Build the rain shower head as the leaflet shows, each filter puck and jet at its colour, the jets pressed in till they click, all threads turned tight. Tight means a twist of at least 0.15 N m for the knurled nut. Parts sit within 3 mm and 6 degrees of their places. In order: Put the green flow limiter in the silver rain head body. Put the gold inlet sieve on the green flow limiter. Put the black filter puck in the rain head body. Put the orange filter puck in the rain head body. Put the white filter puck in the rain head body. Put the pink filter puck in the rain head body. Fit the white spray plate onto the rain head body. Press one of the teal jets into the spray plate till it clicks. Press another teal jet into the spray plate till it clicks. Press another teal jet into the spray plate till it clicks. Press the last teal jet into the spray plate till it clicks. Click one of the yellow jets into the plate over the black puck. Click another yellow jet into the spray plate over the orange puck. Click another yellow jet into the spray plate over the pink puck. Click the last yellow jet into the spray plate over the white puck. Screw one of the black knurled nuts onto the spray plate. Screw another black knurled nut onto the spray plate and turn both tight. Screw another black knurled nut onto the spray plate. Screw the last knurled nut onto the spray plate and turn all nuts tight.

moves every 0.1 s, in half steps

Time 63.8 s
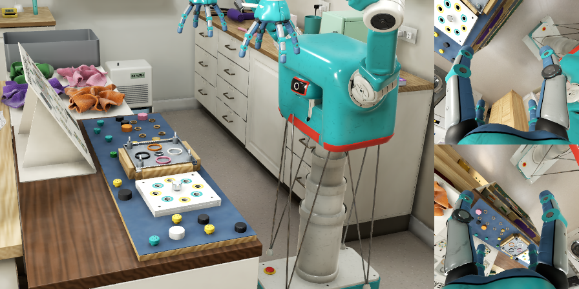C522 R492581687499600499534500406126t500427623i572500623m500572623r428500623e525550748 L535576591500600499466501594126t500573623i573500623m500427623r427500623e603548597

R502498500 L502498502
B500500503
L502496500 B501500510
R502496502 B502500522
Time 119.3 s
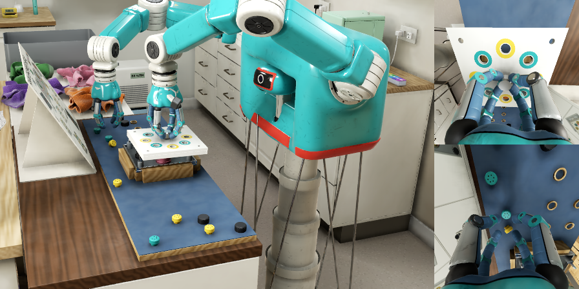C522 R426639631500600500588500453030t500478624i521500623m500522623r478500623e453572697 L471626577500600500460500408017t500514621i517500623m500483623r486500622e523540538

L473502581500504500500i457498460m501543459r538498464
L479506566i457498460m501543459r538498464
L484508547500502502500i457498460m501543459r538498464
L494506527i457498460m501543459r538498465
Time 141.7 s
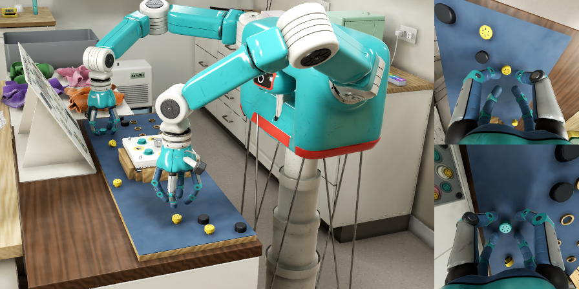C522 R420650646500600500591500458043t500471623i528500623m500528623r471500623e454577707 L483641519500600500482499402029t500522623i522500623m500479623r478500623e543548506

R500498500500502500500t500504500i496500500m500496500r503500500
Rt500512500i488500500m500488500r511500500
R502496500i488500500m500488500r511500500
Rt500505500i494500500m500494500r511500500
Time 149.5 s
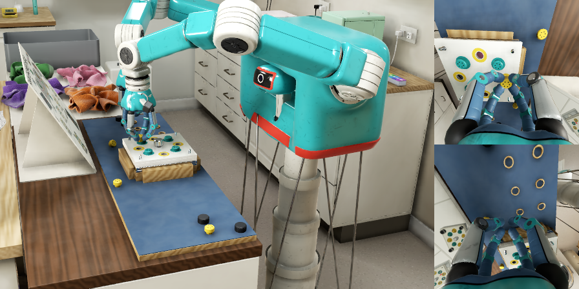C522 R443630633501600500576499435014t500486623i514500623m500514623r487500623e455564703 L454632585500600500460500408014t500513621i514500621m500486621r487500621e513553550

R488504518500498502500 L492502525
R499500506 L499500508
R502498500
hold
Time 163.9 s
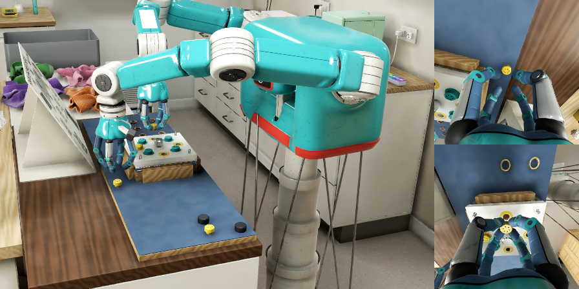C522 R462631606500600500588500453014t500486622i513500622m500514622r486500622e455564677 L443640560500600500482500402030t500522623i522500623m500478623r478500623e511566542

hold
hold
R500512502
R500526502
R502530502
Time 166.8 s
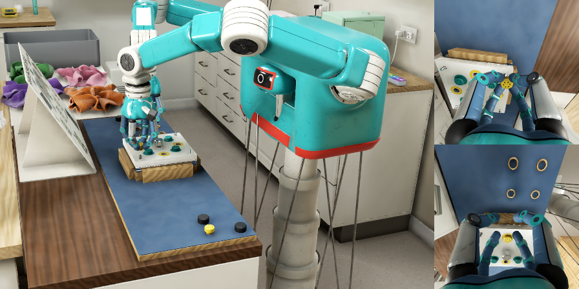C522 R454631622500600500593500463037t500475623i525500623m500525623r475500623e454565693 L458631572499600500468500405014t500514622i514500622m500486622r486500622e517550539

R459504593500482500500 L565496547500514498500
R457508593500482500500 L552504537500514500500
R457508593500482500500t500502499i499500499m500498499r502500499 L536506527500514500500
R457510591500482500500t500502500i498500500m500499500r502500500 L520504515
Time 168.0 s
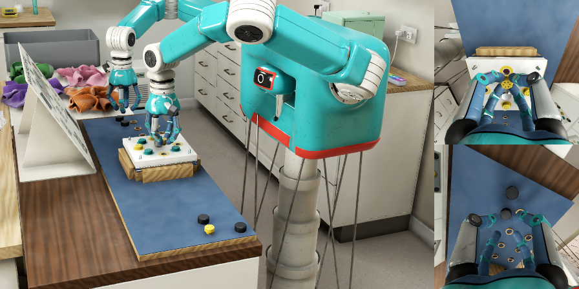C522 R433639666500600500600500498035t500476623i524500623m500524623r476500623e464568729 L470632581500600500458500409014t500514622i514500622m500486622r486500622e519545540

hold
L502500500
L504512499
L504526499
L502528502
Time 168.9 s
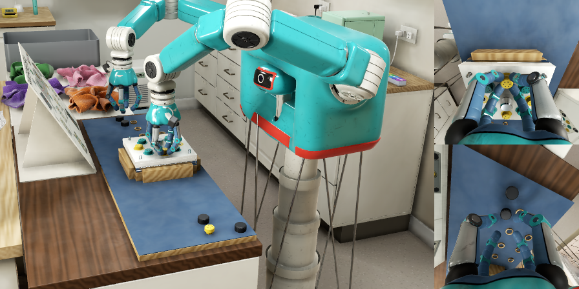C522 R433639666500600500600500497035t500476623i524500623m500524623r476500623e464568729 L470639581500600500458500409017t500515622i515500623m500485622r485500622e518548540

L500496500t500503500i503500500m500497500r497500500
L502484502t500503500i503500500m500497500r497500500
L502472502t500497501i497500501m500502501r503500501
L502476502t500497501r503500501
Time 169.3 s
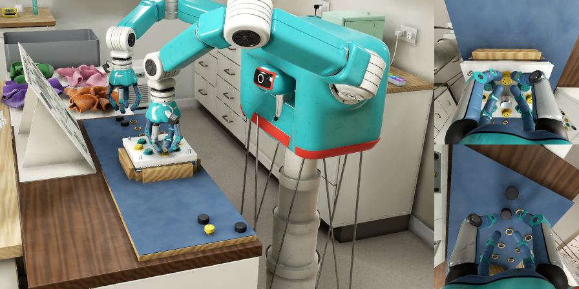C522 R433639666500600500600500497035t500476623i524500623m500524623r476500623e464568729 L470637581500600500458500409022t500518623i518500623m500482623r482500623e518547540

L500488502t500496500r504500500
L500498500t500495500i495500500m500505500r505500500
L502504500t500493497i489500495m500510495r510500495
L502514502t500481488i472500480m500527481r527500481
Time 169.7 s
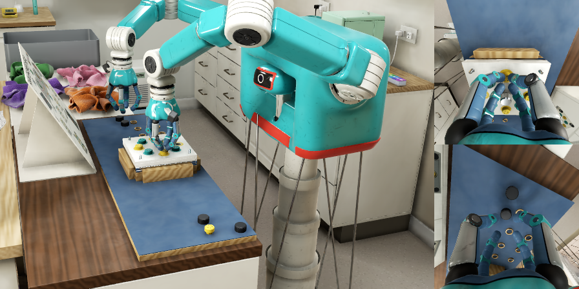C522 R433639666500600500600500497035t500476623i524500623m500524623r476500623e464568729 L470636581500600500458500409009t500511622i511500623m500488622r489500622e518547540

L502520502t500496498i492500496m500507497r507500497
L500518500t500496498i492500496m500508497r507500497
L502514500t500500501i497500499m500503500r502500500
L502506500t500502501i500500501m500500501r500500501
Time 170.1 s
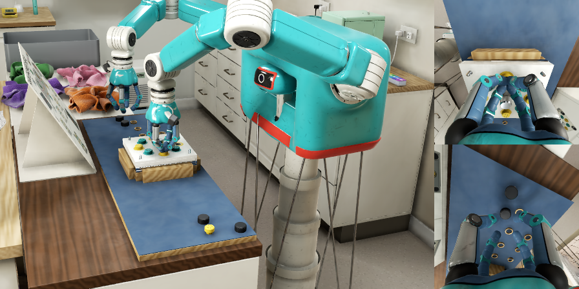C522 R433639666500600500600500497035t500476623i524500623m500524623r476500623e464568729 L470638581500600500458500409001t500507620i506500620m500493620r493500620e518548540

L502496500t500505502i505500502m500496502r496500502
L502484500t500507503i508500503m500493503r493500503
L505474495t500508502i510500502m500491502r491500502
L514472472t500513501i515500501m500486501r486500501
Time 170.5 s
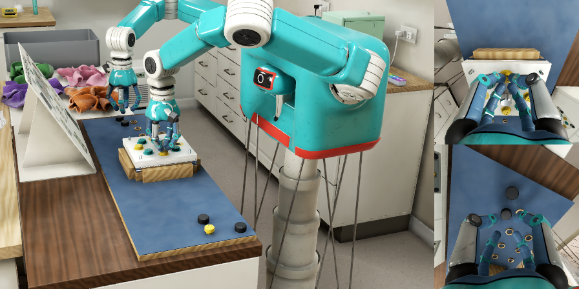C522 R433639666500600500600500497035t500476623i524500623m500524623r476500623e464568729 L470636580500600500458500409014t500514623i513500623m500487623r487500623e519546539

L526480444
L535488420t500506500i507500500m500493500
L539494407
L541498405498500502500
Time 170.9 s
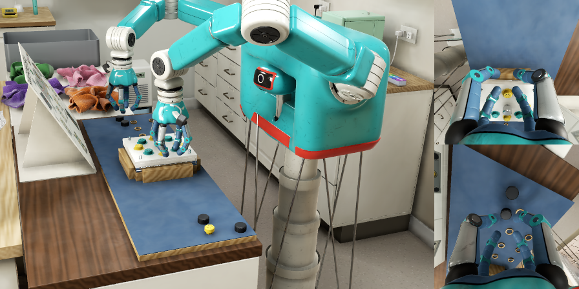C522 R433639666500600500600500497035t500476623i524500623m500524623r476500623e464568729 L477633565500600500458500409034t500524623i523500623m500477623r477500623e527543527

L543502405
L541504405e554496442
L541506405e555500444
L541506405e557504445
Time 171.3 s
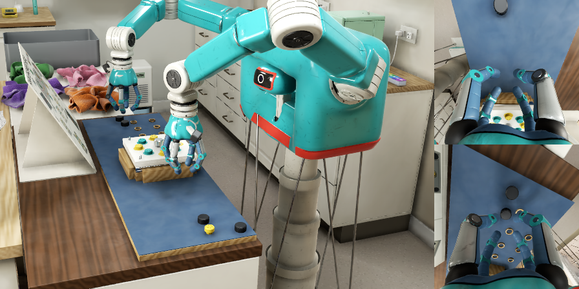C522 R433639666500600500600500497035t500476623i524500623m500524623r476500623e464568729 L485634547499600500458500409034t500524623i524500623m500476623r476500623e539542513

L541508405t500498500i498500500m500502500r502500500
L541510407t500493497i490500496m500510496r510500496
L539512407t500498500i498500500m500502500r502500500
L538512412t500492497i489500495m500511495r511500495e560530453
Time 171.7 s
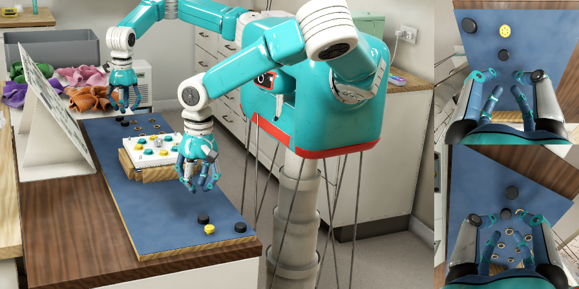C522 R433639666500600500600500497035t500476623i524500623m500524623r476500623e464568729 L495637524499600500458500409024t500520622i518500621m500482621r482500621e553544502

L535514420t500503502i503500502m500497502r497500502e555532458
L529514435t500503501i504500502m500496502
L520512455t500504502
L511506476
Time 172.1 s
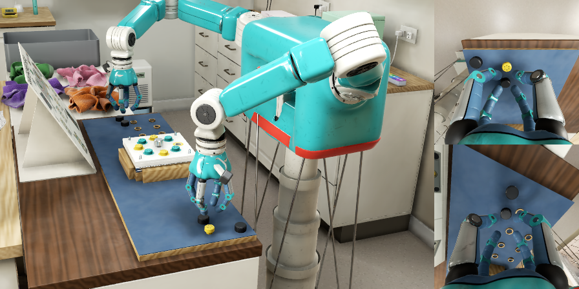C522 R433639666500600500600500497035t500476623i524500623m500524623r476500623e464568729 L501641510500600500458500409028t500521623i520500623m500480623r480500623e562550496

hold
hold
hold
hold
L500526502
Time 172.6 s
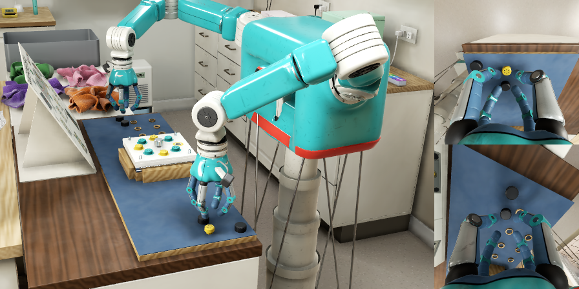C522 R433639666500600500600500497035t500476623i524500623m500524623r476500623e464568729 L501641509500600500458500409029t500522623i521500623m500479623r479500623e562550496

L500550502
L500550502e484538490
L500532502t500496500i496500500m500504500r504500500
L502518500t500495500
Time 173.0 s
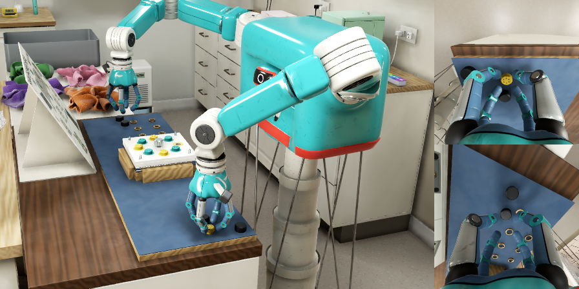C522 R433639666500600500600500497035t500476623i524500623m500524623r476500623e464568729 L501651509500600500457500409028t500521623i521500623m500479623r479500623e559556494

L502508500t500495500i495500500m500505500r505500500
Lt500499500i499500500m500501500r502500500
L502496500t500491496i487500494m500513494r513500494
L502484502t500498500i498500500m500502500r502500500
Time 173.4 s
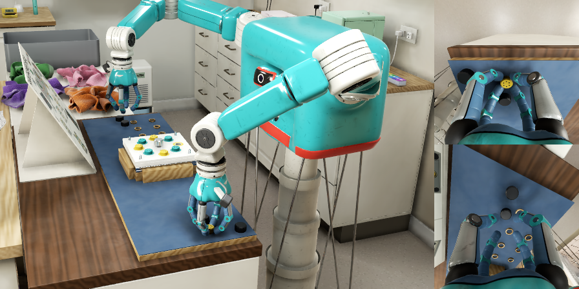C522 R433639666500600500600500497035t500476623i524500623m500524623r476500623e464568729 L501652509500600500457500410018t500516623i516500622m500484622r485500622e559556494

L501470506t500492496i489500495m500511495r511500495
L494462529t500485491i478500487m500522487r522500487
L486460559t500481488i473500482m500527482r527500482
L482464583t500483490i476500484m500524484r524500484
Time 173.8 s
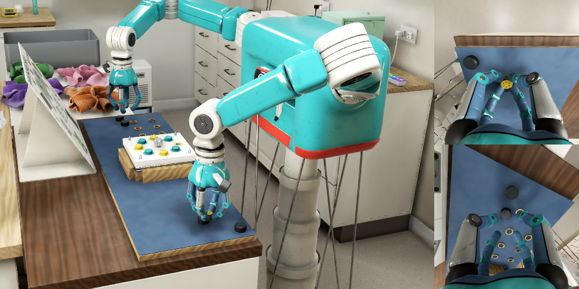C522 R433639666500600500600500497035t500476623i524500623m500524623r476500623e464568729 L499645515500600500458500409015t500514622i514500622m500486622r486500622e558553496

L477468596t500484491i477500485m500523485r523500485
L476472600e443474541
L476474602t500485491i478500486m500522486e442474547
L477474604e441478551
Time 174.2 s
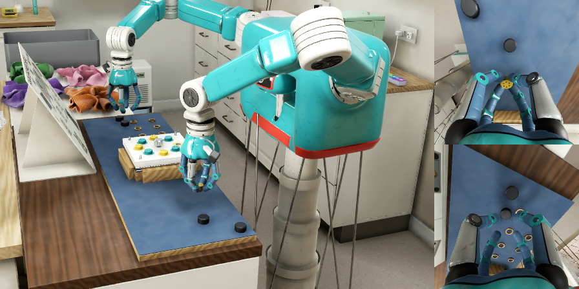C522 R433639666500600500600500497035t500476623i524500623m500524623r476500623e464568729 L494639536500600500458499409015t500514622i514500622m500486622r486500622e547548504

L477476604
L476476602
L477478604
L476480602
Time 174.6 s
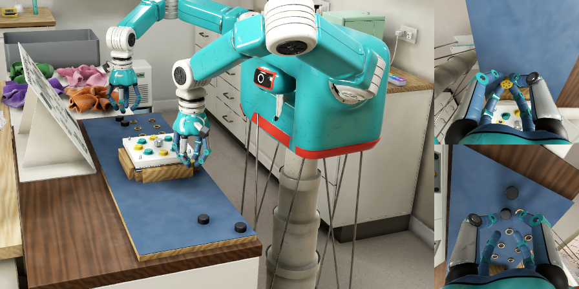C522 R433639666500600500600500497035t500476623i524500623m500524623r476500623e464568729 L488635558500600499458499409015t500514622i514500622m500486622r486500622e535544516

L477480604
L475482605
L477486604
L478492598
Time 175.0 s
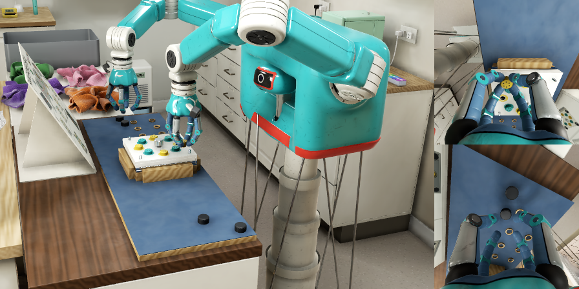C522 R433639666500600500600500497035t500476623i524500623m500524623r476500623e464568729 L483632578500600499458499409015t500514622i514500622m500486622r486500622e524544532

L479496590502500500500
L484502573
L489504552
L496502529
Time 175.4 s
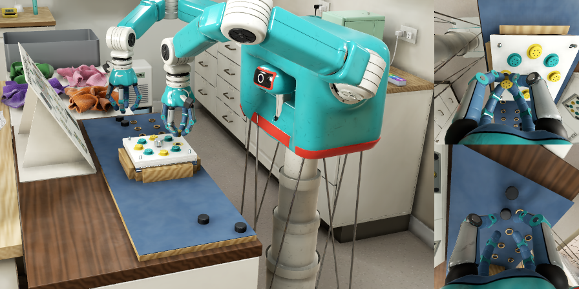C522 R433639666500600500600500497035t500476623i524500623m500524623r476500623e464568729 L478632597500600500458500409015t500514622i514500622m500486622r486500622e517546544

hold
hold
hold
hold
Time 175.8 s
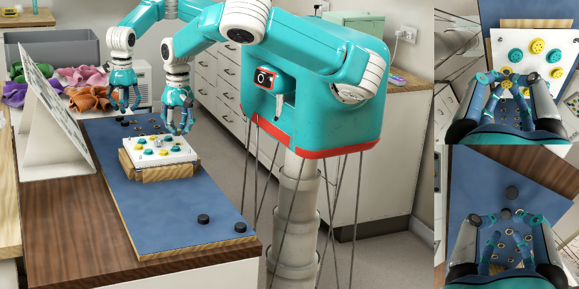C522 R433639666500600500600500497035t500476623i524500623m500524623r476500623e464568729 L478633598500600500458500409015t500514622i514500622m500486622r486500622e517547545

L502512502
L502526502
L502530502
R500502500 L500522500t500488494i482500490m500518490r518500490
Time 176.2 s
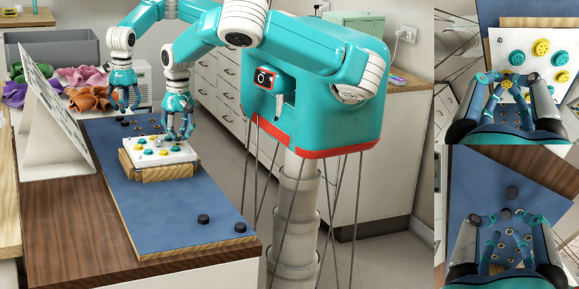C522 R433639666500600500600500497035t500476623i524500623m500524623r476500623e464568729 L478637598500600500458500409015t500514622i514500622m500486622r486500622e515549546

R502524500 L500512500t500496498i494500497m500506497r506500497
R502548502 L502506500t500501500i501500500m500499500r499500500
R500550502 Lt500502500i502500500m500498500r498500500
R500536500t500504500i495500500m500496500r505500500 L502496502t500503500i503500500m500497500r497500500
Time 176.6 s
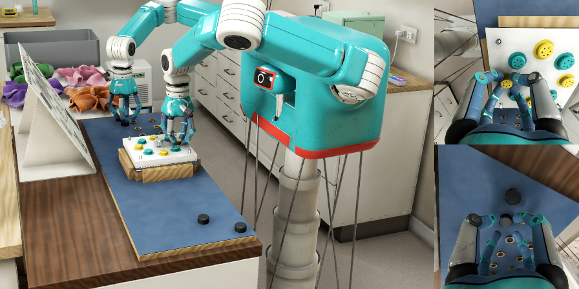C522 R433646666501600500600499497035t500476623i524500623m500524623r476500623e462572728 L478640598500600500458500409018t500516623i516500622m500484623r484500623e515550546

R502518500t500505500m500495500r506500500 L502482502t500503500i503500500m500497500r497500500
R504508501t500505500i494500500m500495500r506500500 L502472500t500497501i497500501m500503501r503500501
Ri498500500r502500500 L502478500i497500501m500503501
R502496500t500509496i487500494m500488495r513500494 L500488500t500496500i496500500m500504500
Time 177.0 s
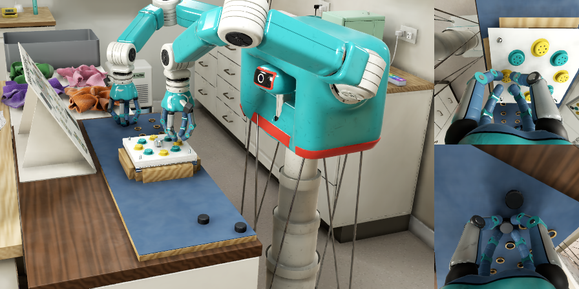C522 R433650666500600500600500497025t500481623i518500624m500519623r482500624e462573728 L478636598500600500458500409018t500515623i516500623m500484623r484500624e516548545

R500482500t500517491i476500486m500477487r525500486 L500498500t500497500i497500500m500504500r503500500
R501468496500496500500t500520488i471500481m500472482r529500481 L500504500t500487493i481500490m500519490r519500489
R508462473500486500500t500517490i474500484m500475485r526500483 L502514502t500498500i497500500m500503500r503500500
R512462446500476500500i475500485m500477486r525500484e485484466 L502520502t500492496i488500493m500512493r513500493
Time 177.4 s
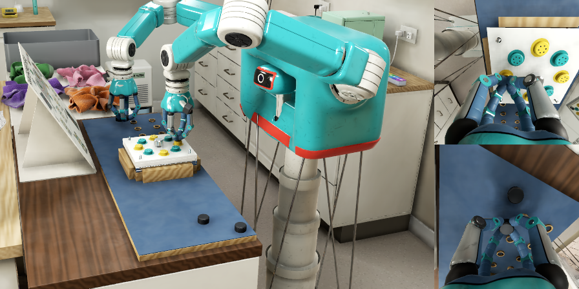C522 R433645664500600500600500502018t500485622i515500622m500516622r484500622e462572727 L478637598500600500458500409002t500508621i508500621m500492621r493500621e515549546

R515464423500470500500t500516491i476500485e476488445 L502518500t500504502i505500502m500496502r496500502
R517464411500468500500i477500486m500478487r524500485e474488433 L502518498t500501501i502500501m500498501r498500501
R521466404500468500500t500515491 L504508499t500503501i503500502m500497502r496500502
R519468404500468500500 L504496499t500504502i505500503m500495503r495500503
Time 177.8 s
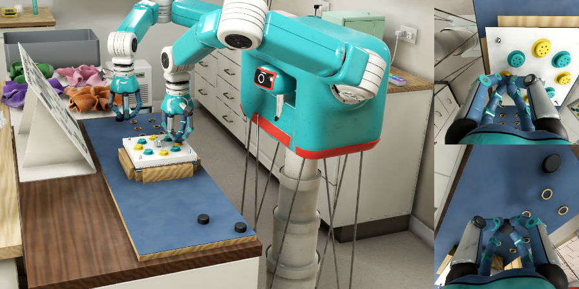C522 R437639648500600500598500522018t500484622i515500622m500516622r484500622e456569713 L478638598499600500458500409003t500509622i508500620m500492620r493500620e515550546

R519472404498468500500 L502482500i506500503m500494503r494500503
R521472404498468500500 L503472495t500506501i508500502m500492502r491500502e510480499
R521474406500468500500 L510470470500492500500t500513500i514500501m500486501r485500501
R523476404500468500500 L517476439500482500500t500512500r487500500
